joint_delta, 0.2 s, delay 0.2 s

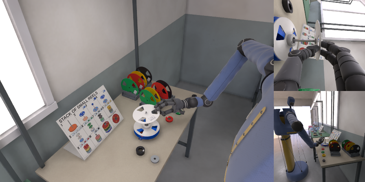R joints 61 71 -122 110 50 22 63, 643 -291 173, 64 77 8, -5 -6 100, 0, tips 0 -11 176, 15 11 178, -15 10 179. Torso joints 839. Base. Camera 208 611 1040, 45 -68 -58, -85 -52 -4

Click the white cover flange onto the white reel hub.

R499500500500501500500518t500490500i500509500m500509500 B500500500
